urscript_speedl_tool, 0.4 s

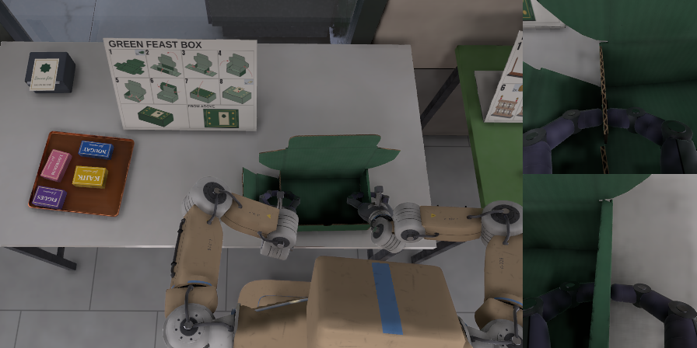R 317 1273 403, -4 70 71, 100 3 2, 5, tips 0 -14 128, 0 7 128. L 68 1264 403, 10 61 79, 99 -7 -8, 0, tips 0 2 129, 0 -13 130. Base. Camera 1297, 1 94 34, 100 -1 0

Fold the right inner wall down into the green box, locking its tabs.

speedl(in_tool([0.010, 0.003, -0.006, 0.01, -0.24, 0.00]), a=5) # right
rq_move(255) # right
set_thumb([0.000, 0.000, 0.000]) # right
set_index([0.000, 0.000, 0.000]) # right
speedl(in_tool([0.000, 0.000, 0.001, 0.00, 0.00, 0.00]), a=5) # left
rq_move(254) # left
set_thumb([0.000, 0.000, 0.000]) # left
set_index([0.000, 0.000, 0.000]) # left
set_base([0.000, 0.000, 0.000])
